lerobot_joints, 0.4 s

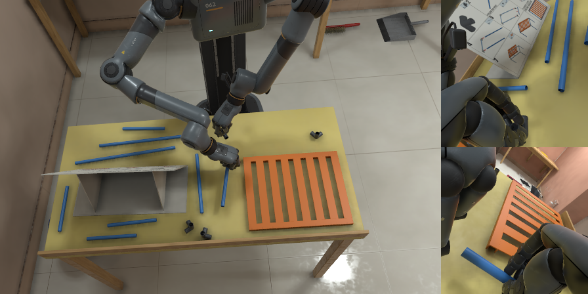R joints 41 59 -57 107 79 -46 -21, 549 -117 833, 1 1 -100, 38 93 1, 6, tips 16 31 124, 24 53 125, 6 54 125, -14 43 56. L joints 118 23 -136 115 -2 -22 138, 410 -106 861, 0 0 -100, -59 80 0, 7, tips 16 -36 124, 25 -59 125, 6 -61 124, -14 -42 56. Torso joints 653. Base. Camera 1183 -210 2051, -50 6 -86, 21 97 -6
{"right_j1.pos": 41.4, "right_j2.pos": 58.5, "right_j3.pos": -56.8, "right_j4.pos": 106.6, "right_j5.pos": 78.6, "right_j6.pos": -46.4, "right_j7.pos": -20.7, "right_grip.pos": 7, "right_thumb_x.pos": 16.0, "right_thumb_y.pos": 30.9, "right_thumb_z.pos": 124.0, "right_index_x.pos": 24.0, "right_index_y.pos": 53.4, "right_index_z.pos": 125.0, "right_middle_x.pos": 5.6, "right_middle_y.pos": 54.4, "right_middle_z.pos": 124.6, "right_ring_x.pos": -13.6, "right_ring_y.pos": 43.2, "right_ring_z.pos": 55.9, "left_j1.pos": 117.6, "left_j2.pos": 23.3, "left_j3.pos": -136.4, "left_j4.pos": 115.2, "left_j5.pos": -2.1, "left_j6.pos": -22.5, "left_j7.pos": 138.4, "left_grip.pos": 8, "left_thumb_x.pos": 16.5, "left_thumb_y.pos": -35.9, "left_thumb_z.pos": 123.5, "left_index_x.pos": 24.6, "left_index_y.pos": -58.8, "left_index_z.pos": 124.7, "left_middle_x.pos": 5.6, "left_middle_y.pos": -60.5, "left_middle_z.pos": 124.0, "left_ring_x.pos": -13.5, "left_ring_y.pos": -42.5, "left_ring_z.pos": 56.2, "t1.pos": 652.7, "forward.pos": 0.0, "left.pos": 0.0, "turn_left.pos": 0.0}

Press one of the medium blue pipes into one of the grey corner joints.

{"right_j1.pos": 38.4, "right_j2.pos": 58.6, "right_j3.pos": -57.7, "right_j4.pos": 107.0, "right_j5.pos": 69.5, "right_j6.pos": -42.6, "right_j7.pos": -11.3, "right_grip.pos": 0, "right_thumb_x.pos": 21.0, "right_thumb_y.pos": 53.9, "right_thumb_z.pos": 117.0, "right_index_x.pos": 23.0, "right_index_y.pos": 41.2, "right_index_z.pos": 120.8, "right_middle_x.pos": 5.6, "right_middle_y.pos": 45.5, "right_middle_z.pos": 120.3, "right_ring_x.pos": -13.4, "right_ring_y.pos": 43.3, "right_ring_z.pos": 55.9, "left_j1.pos": 117.6, "left_j2.pos": 22.1, "left_j3.pos": -135.2, "left_j4.pos": 118.9, "left_j5.pos": 14.4, "left_j6.pos": -33.4, "left_j7.pos": 137.6, "left_grip.pos": 0, "left_thumb_x.pos": 18.6, "left_thumb_y.pos": -54.7, "left_thumb_z.pos": 116.6, "left_index_x.pos": 23.6, "left_index_y.pos": -47.9, "left_index_z.pos": 120.8, "left_middle_x.pos": 5.6, "left_middle_y.pos": -52.5, "left_middle_z.pos": 121.1, "left_ring_x.pos": -13.4, "left_ring_y.pos": -42.2, "left_ring_z.pos": 56.9, "t1.pos": 652.1, "forward.pos": 0.0, "left.pos": 0.0, "turn_left.pos": 0.0}
